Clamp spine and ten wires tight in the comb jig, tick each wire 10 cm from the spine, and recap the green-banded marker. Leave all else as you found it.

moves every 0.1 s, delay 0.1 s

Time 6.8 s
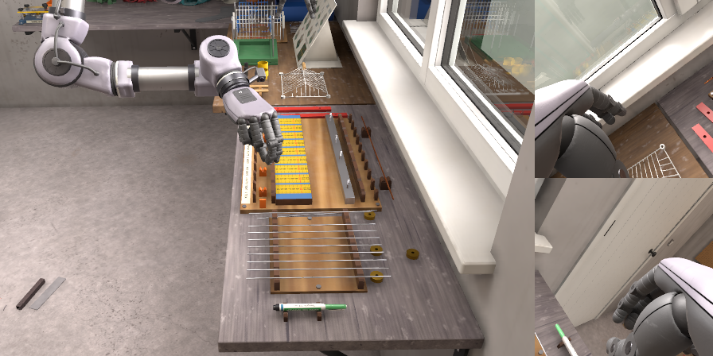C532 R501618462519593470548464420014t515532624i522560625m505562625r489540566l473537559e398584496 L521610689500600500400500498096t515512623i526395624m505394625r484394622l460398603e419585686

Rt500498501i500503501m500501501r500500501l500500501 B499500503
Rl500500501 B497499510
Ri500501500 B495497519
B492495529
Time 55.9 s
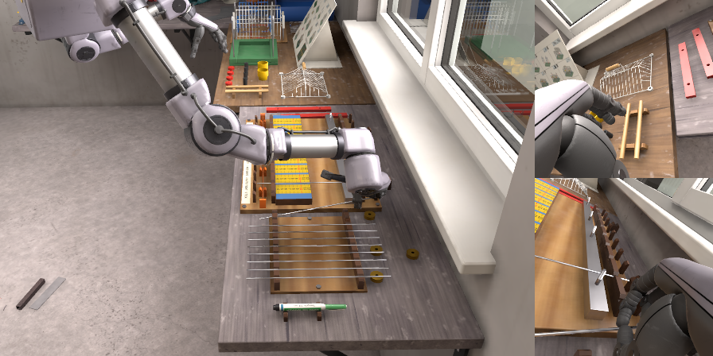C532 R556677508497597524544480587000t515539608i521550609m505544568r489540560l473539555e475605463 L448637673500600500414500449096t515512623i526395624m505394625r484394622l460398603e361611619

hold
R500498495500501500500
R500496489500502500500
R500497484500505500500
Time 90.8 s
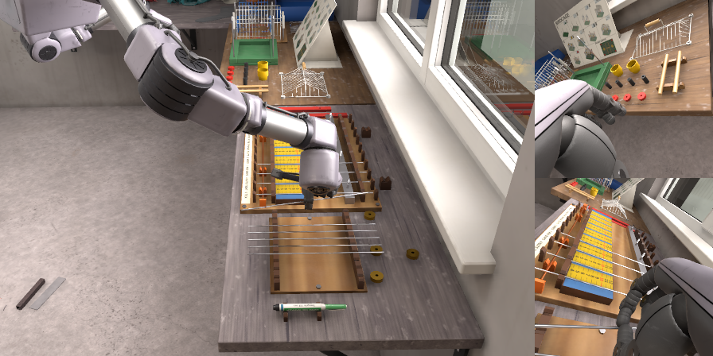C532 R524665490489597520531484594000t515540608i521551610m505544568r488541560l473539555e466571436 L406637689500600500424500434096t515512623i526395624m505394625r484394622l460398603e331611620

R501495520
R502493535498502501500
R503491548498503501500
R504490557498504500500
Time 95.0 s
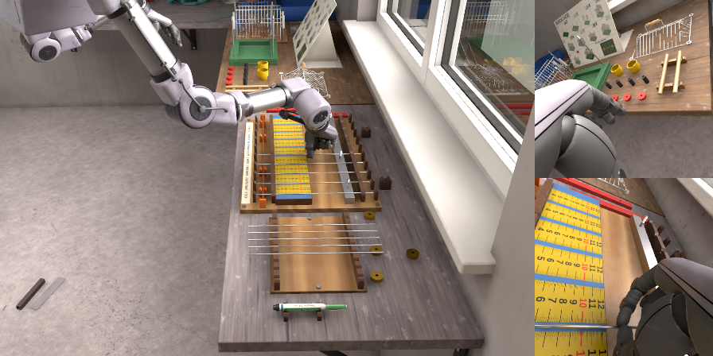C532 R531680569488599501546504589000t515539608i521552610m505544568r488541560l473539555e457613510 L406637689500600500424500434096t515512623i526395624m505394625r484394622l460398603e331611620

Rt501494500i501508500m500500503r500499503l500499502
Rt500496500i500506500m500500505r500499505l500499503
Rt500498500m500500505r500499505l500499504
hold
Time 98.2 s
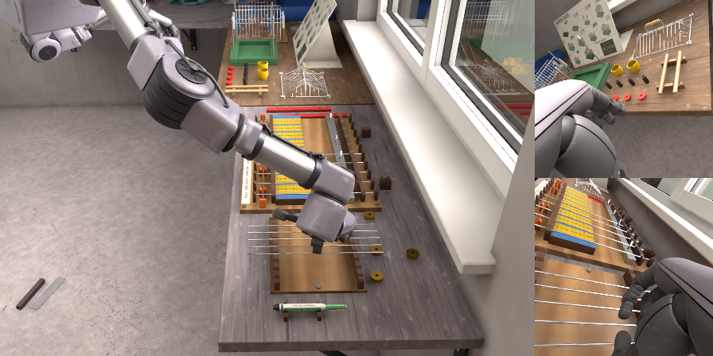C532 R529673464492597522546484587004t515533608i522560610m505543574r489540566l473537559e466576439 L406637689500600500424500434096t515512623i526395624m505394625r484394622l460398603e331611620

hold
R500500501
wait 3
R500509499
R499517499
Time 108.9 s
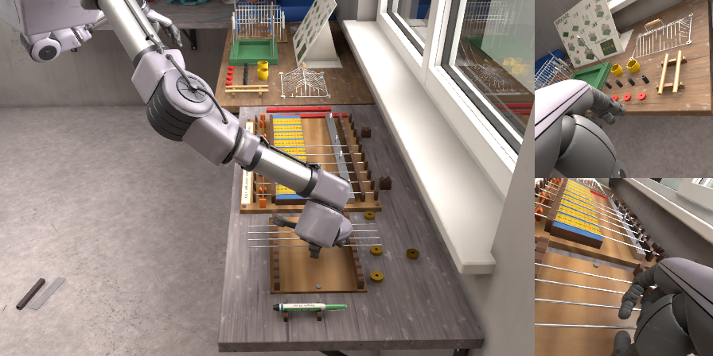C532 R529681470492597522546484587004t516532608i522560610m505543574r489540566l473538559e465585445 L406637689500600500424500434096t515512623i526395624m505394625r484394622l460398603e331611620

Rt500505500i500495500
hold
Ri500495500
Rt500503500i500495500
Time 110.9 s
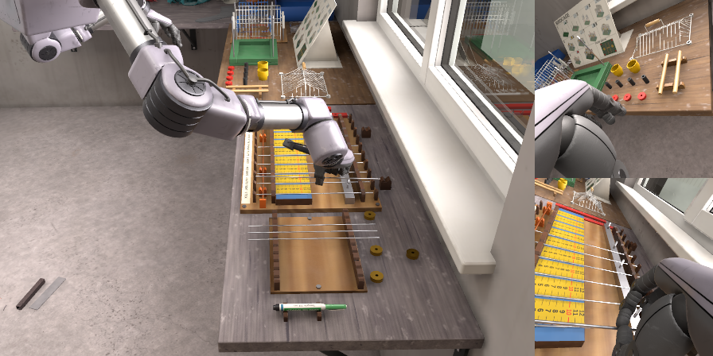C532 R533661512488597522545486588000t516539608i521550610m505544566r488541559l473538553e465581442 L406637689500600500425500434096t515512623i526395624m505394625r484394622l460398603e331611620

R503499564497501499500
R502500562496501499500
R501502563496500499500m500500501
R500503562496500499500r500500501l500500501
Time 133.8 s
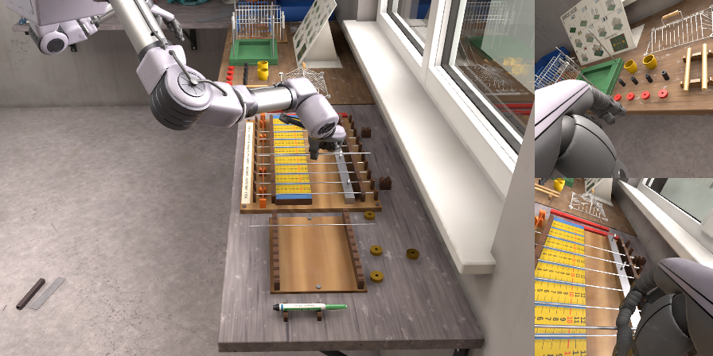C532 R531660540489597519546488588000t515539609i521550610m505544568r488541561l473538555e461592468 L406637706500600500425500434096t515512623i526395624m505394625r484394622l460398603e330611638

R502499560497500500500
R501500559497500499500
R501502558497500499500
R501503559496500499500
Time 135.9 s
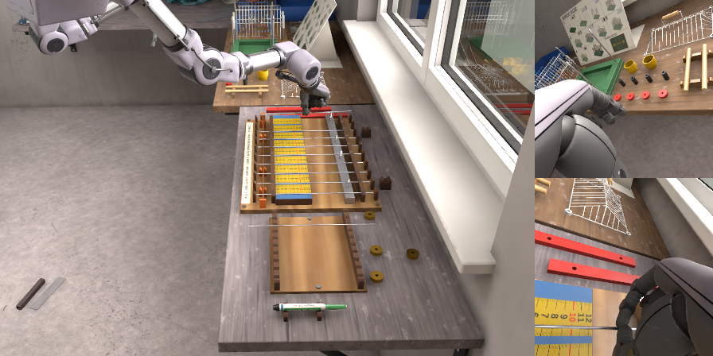C532 R530671620492600502546502589000t515539609i521550610m505544568r488541561l473538555e459604554 L406637706500600500425500434096t515512623i526395624m505394625r484394622l460398603e330611638

R501516500
R500515500500500501500
R500512499
R500506499
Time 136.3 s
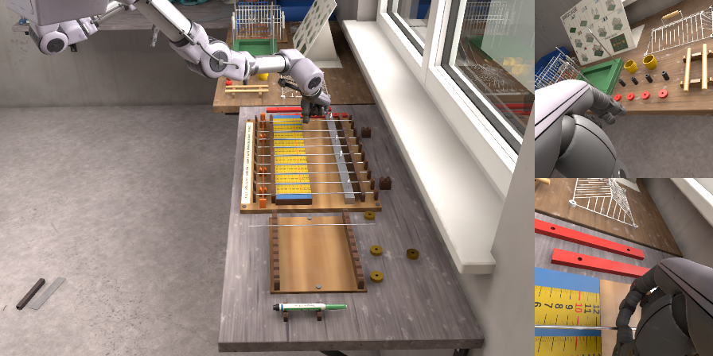C532 R530678620489599502545504589000t515539609i521550610m505544568r488541561l473538555e463600556 L406637706500600500425500434096t515512623i526395624m505394625r484394622l460398603e330611638

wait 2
Rt501503498i500497498r500500499l500500499
Rt500501499i500499499r500500499l500500499
Rt500499500i500501500r500500501l500500501
Rr500500501l500500501
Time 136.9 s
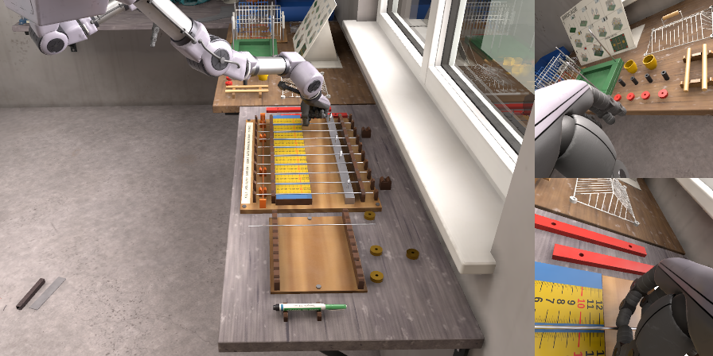C532 R530680620489599502546504589000t515539608i521551610m505544568r488541560l473538554e464600556 L406637706500600500425500434096t515512623i526395624m505394625r484394622l460398603e330611638

R500500500t500499500i500501500
Rt500498500i500501500
Rt500496500i500504500
Rt500493500i501508500m500500502r500500501l500500501
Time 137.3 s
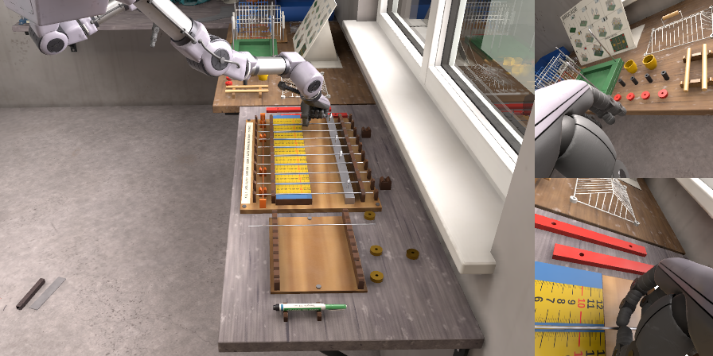C532 R530680620489599502546504589000t515538608i521552610m505544568r488541561l473538555e464600556 L406637706500600500425500434096t515512623i526395624m505394625r484394622l460398603e330611638

Ri501508500m500500504r500499503l500499503
Rt500498500m500500505r500499504l500499503
Rm500500504l500499503
Rm500500503r500500502
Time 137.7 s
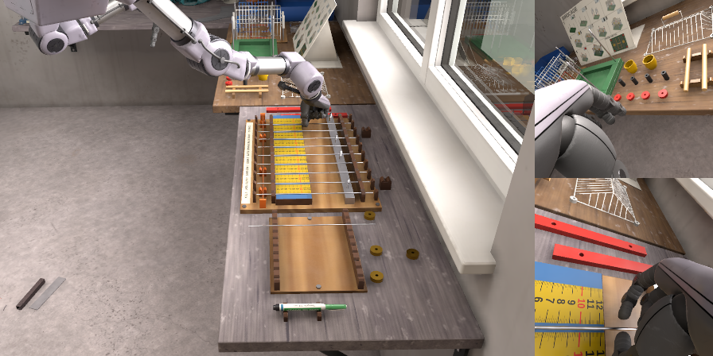C532 R530680620489599502546504589005t515532608i522560610m505544572r489540564l473538558e464600556 L406637706500600500425500434096t515512623i526395624m505394625r484394622l460398603e330611638

R500499500
R500491501r500500501
R500481498
R501473485502500500500
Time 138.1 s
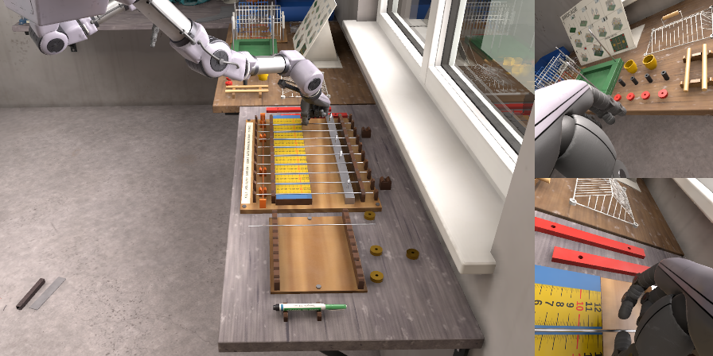C532 R530677620489599502546504589004t515533609i522561610m505544574r489540566l473537559e463601556 L406637706500600500425500434096t515512623i526395624m505394625r484394622l460398603e330611638

R502472468503499500500
R502478452504499500500
R503485442505499500500
R502490436506499500500
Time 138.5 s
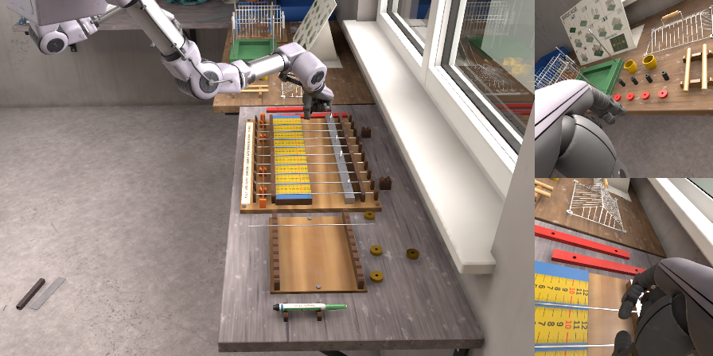C532 R531666605490599506545499589004t515533609i522561610m505544574r489540566l473537559e458609542 L406636707500600500425500434096t515512623i526395624m505394625r484394622l460398603e330611638

R502492434506499500500
R501493436505499500500
R501494436505499500500
R500496436504500501500
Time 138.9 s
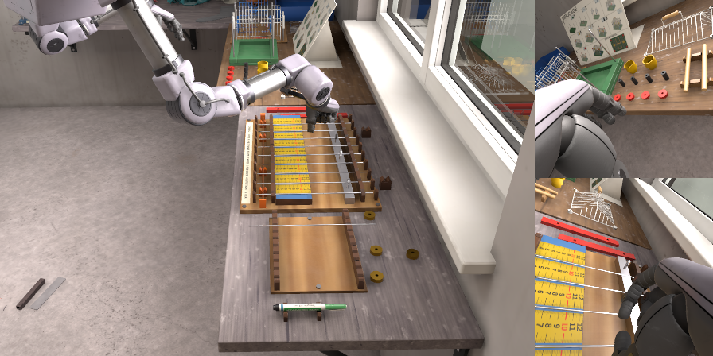C532 R532663577491599514544491589004t515533609i522561610m505544574r489540566l473537559e458613512 L406636706500600500425500434096t515512623i526395624m505394625r484394622l460398603e330611638

R500498436503500501500
R499499436503500500500
R499501437503500500500
R497502435503500500500
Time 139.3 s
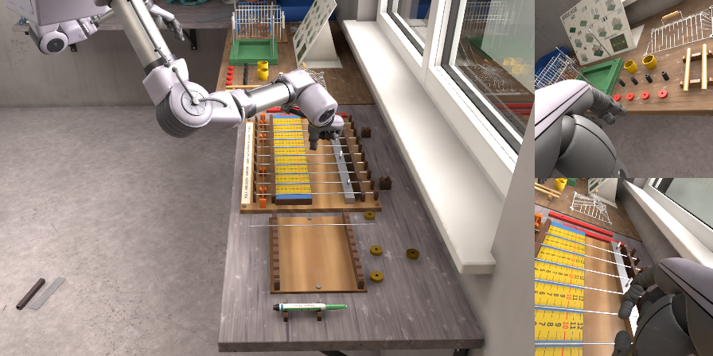C532 R532662550491598519544487589004t515533609i522561610m505544574r489540566l473537559e460603481 L406636706500600500425500434096t515512623i526395624m505394625r484394622l460398603e330611638

R497504436503501500500
R496505437
R496507439501501500500
R496508439501501500500
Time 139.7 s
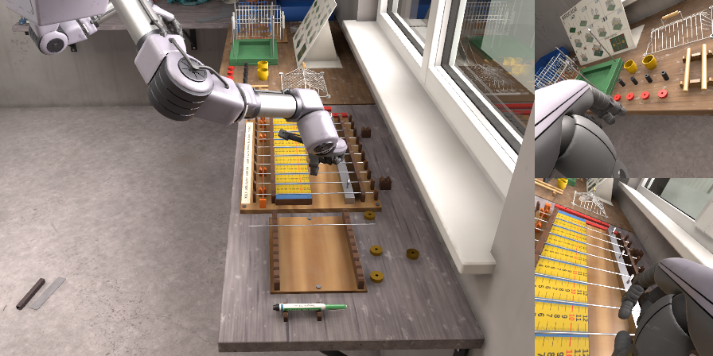C532 R531664522492597521545484588004t515533609i522561610m505544574r489540566l473537559e463582459 L406637706500600500425500434096t515512623i526395624m505394625r484394622l460398603e330611638

R495509440501501500500
R494510443501501500500
R495511450500501500500
R496514465
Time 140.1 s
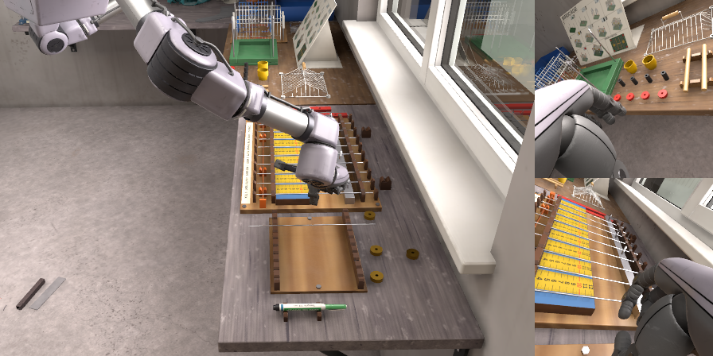C532 R529668496493597523546483587004t515533609i522561610m505544574r489540566l473537559e466570453 L406637706500600500425500434096t515512623i526395624m505394625r484394622l460398603e330611638

R498516484
R499511496500500500500
hold
R500500499
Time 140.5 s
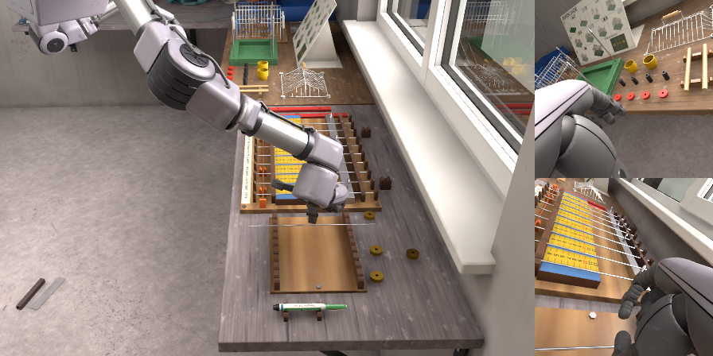C532 R528673489493597523547483587004t515533609i522561610m505544574r489540566l473537559e465575455 L405636707500600500425500434096t515512623i526395624m505394625r484394622l460398603e330611638

hold
hold
hold
R500509499
R500517498
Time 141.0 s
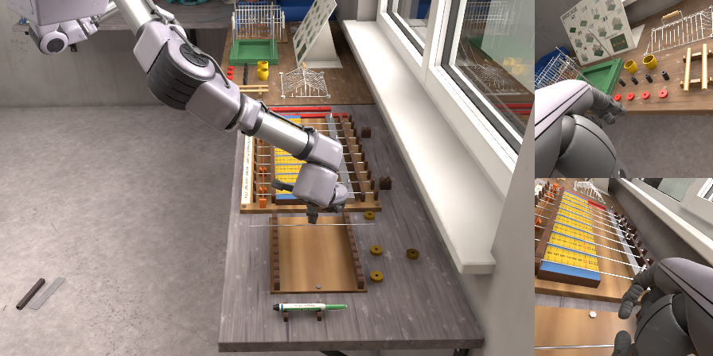C532 R528673489493597522547483587004t515533609i522561610m505544574r489540566l473537559e465575455 L406637706500600500425500434096t515512623i526395624m505394625r484394622l460398603e330611638

R499520500
R499517500
R500510500
hold
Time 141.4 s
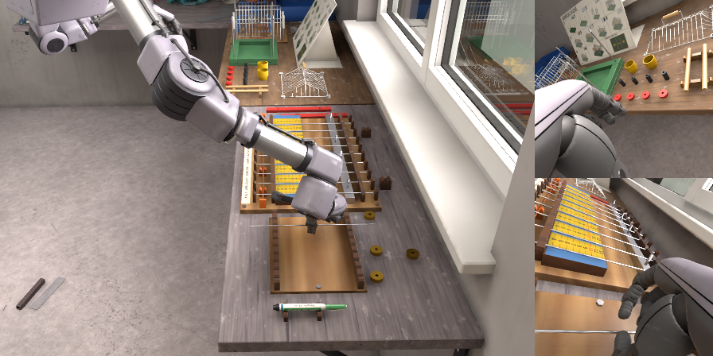C532 R528680489493597523547483587004t515533609i522561610m505544574r489540566l473537559e464583461 L406636707500600500425500434096t515512623i526395624m505394625r484394622l460398603e330611638

hold
hold
Rt500503500i499496500
Rt500505500i499494500
hold
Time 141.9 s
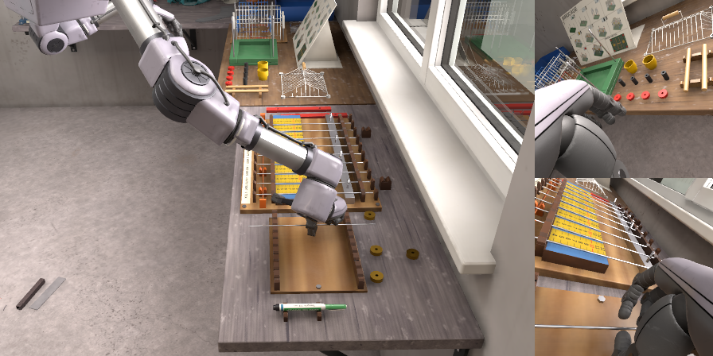C532 R528681489493597522547483587004t515533608i522560610m505544574r489540566l473537559e464584462 L406637706500600500425500434096t515512623i526395624m505394625r484394622l460398603e330611638

Rt500504500i499494499
Rt500503500i499494499
Rt500503500
R500494500t501504500
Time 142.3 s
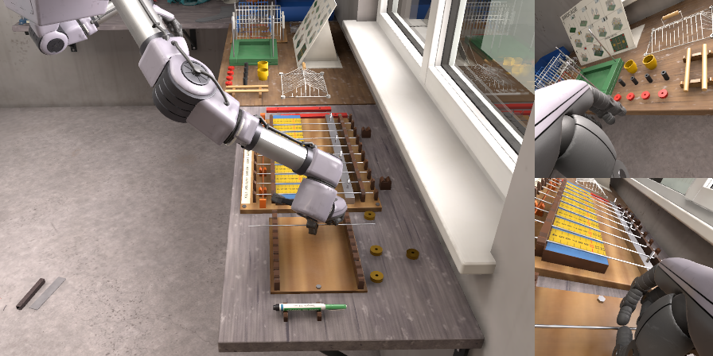C532 R528681489493597522547483587000t515538609i521552610m505544574r489540566l473537559e464584462 L406637706500600500425500434096t515512623i526395624m505394625r484394622l460398603e330611638

R500483500t501501499i500499499
R501471501t501503498i500496497m500500498r500500498l500501499
R501462504m500500497r500500497l500500498
R503464519500501502500t501504498i500495497m500500497l500500497
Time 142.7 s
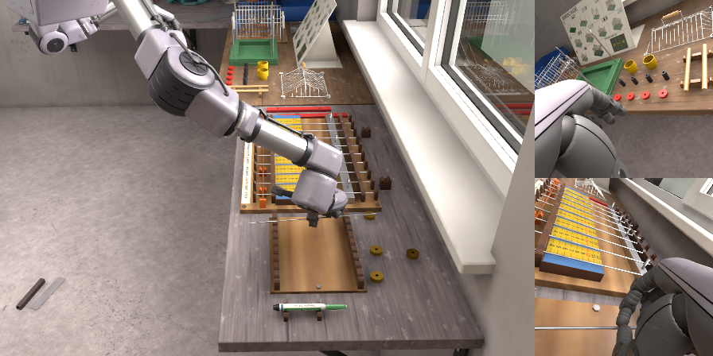C532 R528674489493597522547484587000t515540609i521551610m505544574r489540565l473537559e465577456 L405637706500600500425500434096t515512623i526395624m505394625r484394622l460398603e330611638

R506476541500501504500m500500497r500500497
R507486558499501505500m500500497l500500498
R507491565499502504500m500500497r500501498l500501498
R507493565499503503500
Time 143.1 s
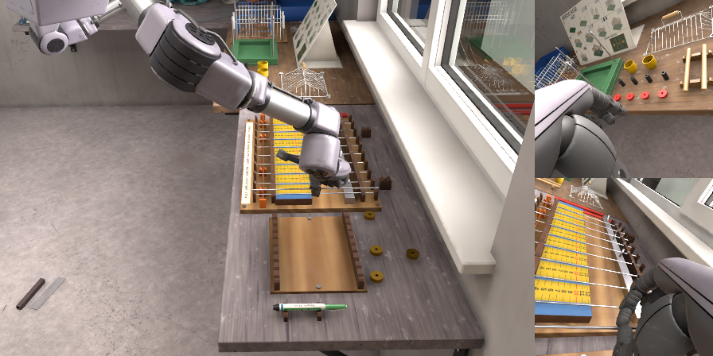C532 R530663504488597521548487587000t515540608i521551610m505544570r489540562l473537556e468567453 L406637706500600500425500434096t515512623i526395624m505394625r484394622l460398603e330611638

R506494563498503503500
R505495563497503502500
R503497564497503501500
R500499564496503500500
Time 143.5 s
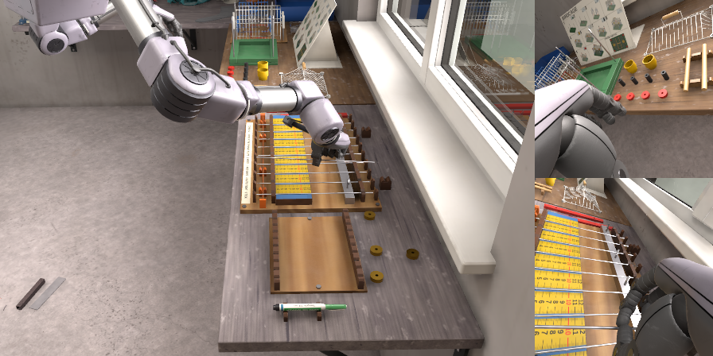C532 R532660532485597519552492585000t515540608i521551610m505544568r488541561l473538555e463587463 L406637706500600500425500434096t515512623i526395624m505394625r484394622l460398603e330611638

R497501565495503499500
R494503565495504498500
R491505562494504497500
R488507562494504497500
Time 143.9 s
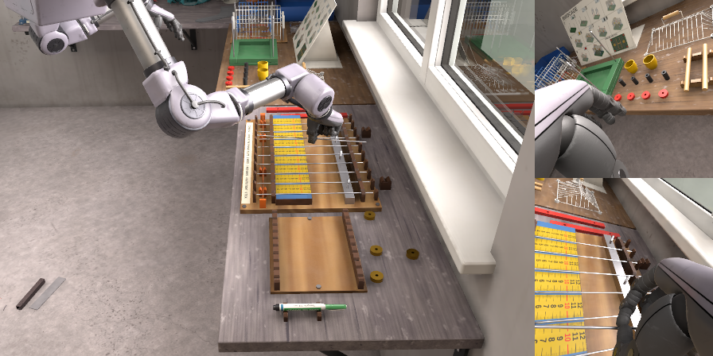C532 R531660560485598514556497583000t515540608i521551610m505544568r488541561l473538554e457608489 L406636707500600500425500434096t515512623i526395624m505394625r484394622l460398603e330611638

R486509559493503496500
R486510551494503495500
R488508536495502496500
R493505519497502497500
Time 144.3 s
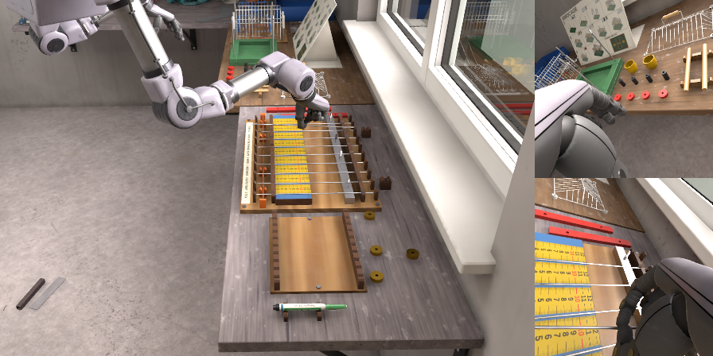C532 R525664585491599506560501580000t515540608i521551610m505544568r488541561l473538554e447617519 L406636707500600500425500434096t515512623i526395624m505394625r484394622l460398603e330611638

R498502507
hold
hold
hold
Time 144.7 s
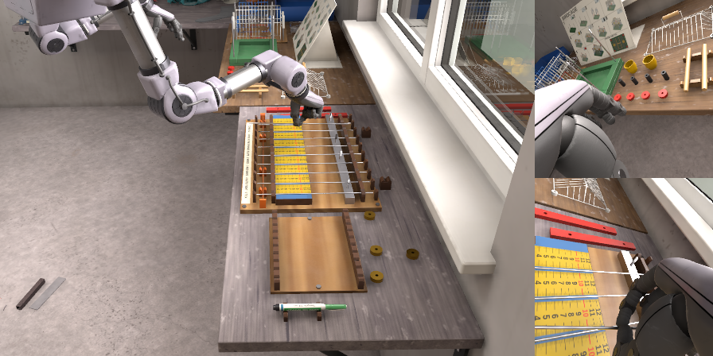C532 R523665590494600503561501579000t515540608i521551610m505544568r488541561l473538554e444618526 L406637706500600500425500434096t515512623i526395624m505394625r484394622l460398603e330611638

hold
hold
R500501499
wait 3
B504500505
B516501518
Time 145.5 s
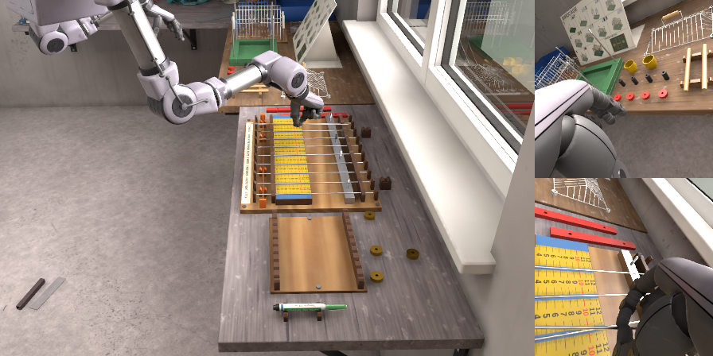C532 R523665590494600503561501579000t515540608i521551610m505544568r488541561l473538554e444618526 L406637706500600500425500434096t515512623i526395624m505394625r484394622l460398603e330611638

B532503536
R503498504500500500500 B543505548
R502498504 B546506551
B539505544
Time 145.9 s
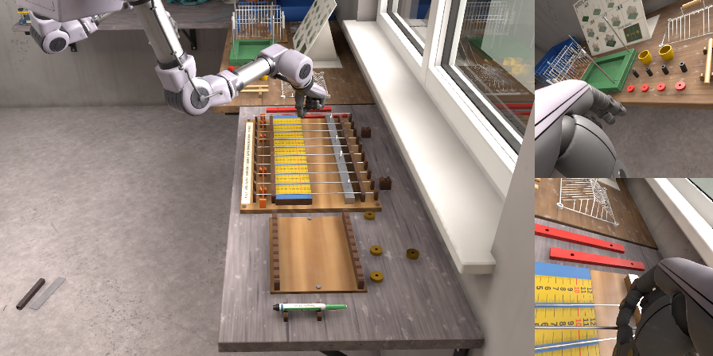C532 R527665611494600503554501584000t515540608i521551610m505544568r488541561l473538554e454618541 L399636717500600500431500428096t515512623i526395624m505394625r484394622l460398603e330611642

B525502528
hold
hold
hold
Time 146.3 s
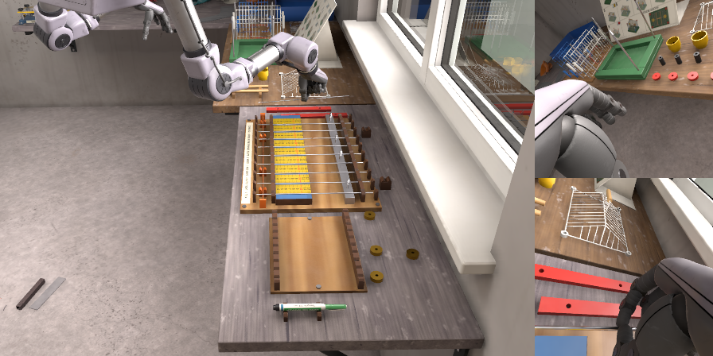C532 R530665635493600502546502589000t515540608i521551610m505544568r488541561l473538554e463618557 L392636728500600500438500422096t515512623i526395624m505394625r484394622l460398603e330611646

hold
hold
hold
hold
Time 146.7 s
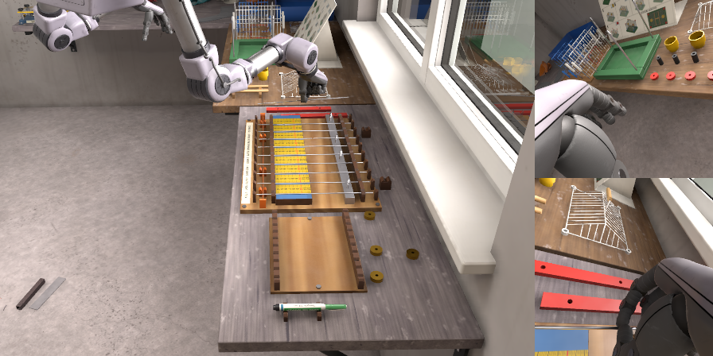C532 R529665633493600502546502589000t515540608i521551610m505544568r488541561l473538554e463618556 L392636727500600500438500422096t515512623i526395624m505394625r484394622l460398603e330611646

R500505499
R501510499
R501511498
R501510498
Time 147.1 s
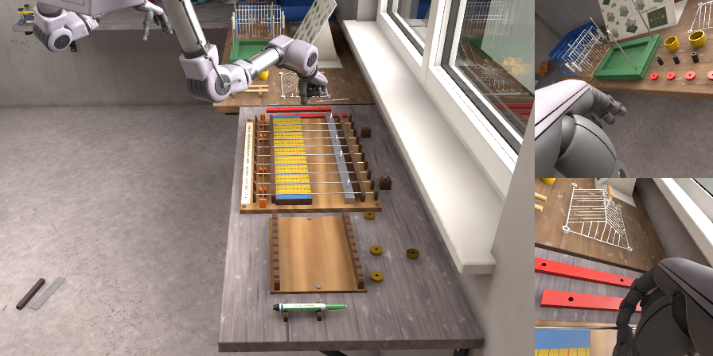C532 R529667633493600502546502589000t515540608i521551610m505544568r488541561l473538554e463618556 L392637727500600500438500422096t515512623i526395624m505394625r484394622l460398603e330611646

R501506499
hold
hold
hold
hold
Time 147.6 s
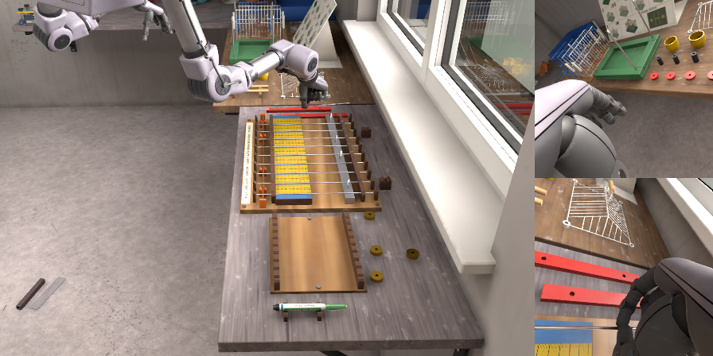C532 R530670632493600502546502589000t515540608i521551610m505544568r488541561l473538554e463618556 L392637727500600500438500422096t515512623i526395624m505394625r484394622l460398603e330611646

hold
R499499500
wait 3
R500507500500500502500
R500514500500500504500t500503499i500495497r500500499
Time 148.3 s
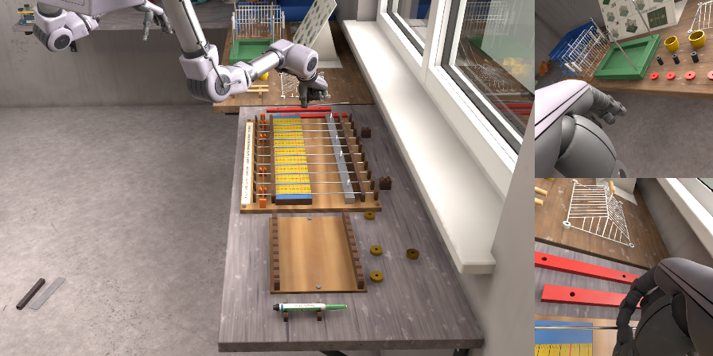C532 R530670632493600502546502589000t515540608i521551610m505544568r488541561l473538554e463618556 L392637727500600500438500422096t515512623i526395624m505394625r484394622l460398603e330611646

R501516500500500505500
R501516500500500504500
R500515501
R499512500
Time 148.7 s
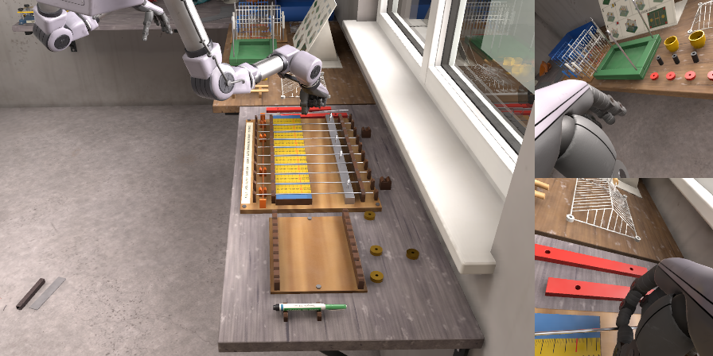C532 R530676632487599502546505589000t515540608i521550610m505544568r488541560l473538554e466617557 L392637727500600500438500422096t515512623i526395624m505394625r484394622l460398603e330611646

R499507500
hold
hold
hold
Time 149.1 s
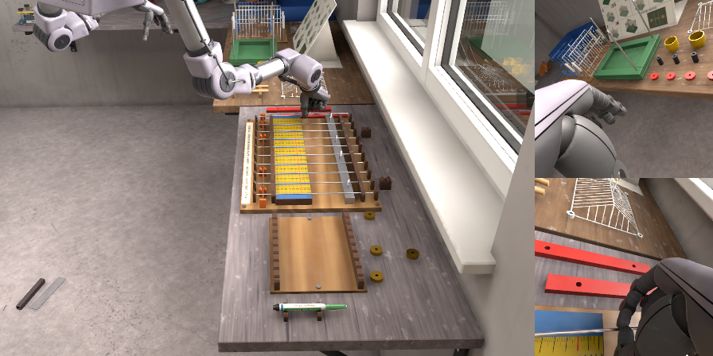C532 R530678633487599502546504589000t514538608i521549608m505544568r488541560l473538554e466617558 L393637727500600500438500422096t515512623i526395624m505394625r484394622l460398603e330611646

R498499499
R498494499
R499489500
R500487500
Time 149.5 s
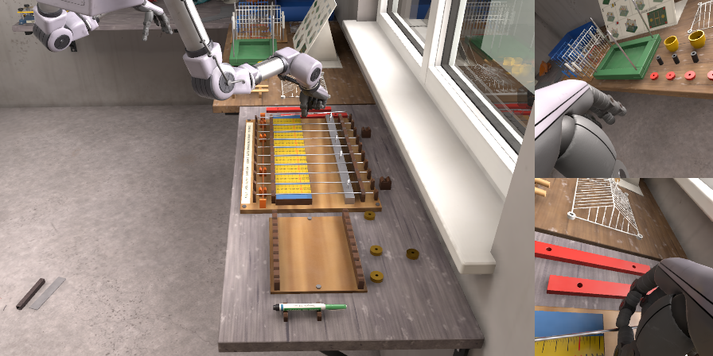C532 R529677632487599502546505589000t514539608i521550609m505544568r488541560l473538554e465617557 L392637727500600500438500422096t515512623i526395624m505394625r484394622l460398603e330611646

R500491500
hold
hold
hold
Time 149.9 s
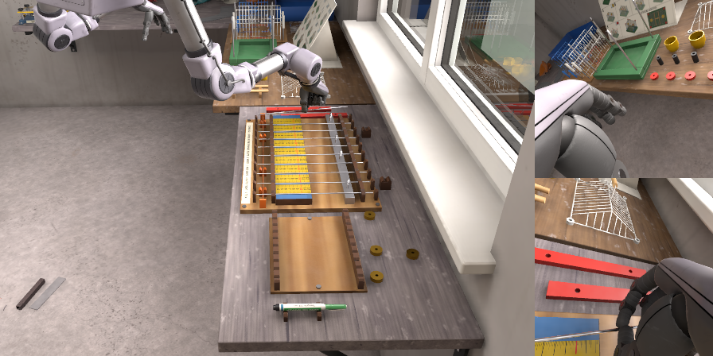C532 R529674632487599502546505589000t514539608i521550609m505544568r488541560l473538554e465617557 L392636727500600500438500422096t515512623i526395624m505394625r484394622l460398603e330611646

R501501500500502501500
R501502500500504501500
R500502500500505501500
R500503500500505501500
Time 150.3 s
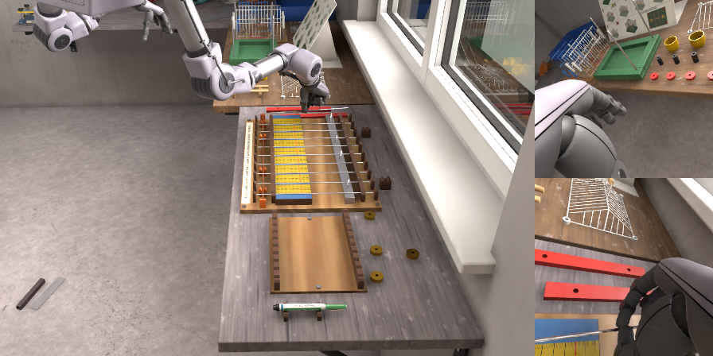C532 R529674632486599502549505587000t514539608i521550610m505544568r488541560l473538554e465617557 L392636727500600500438500422096t515512623i526395624m505394625r484394622l460398603e330611646

R500505500500505501500
R501506500500504501500
R500504500
hold
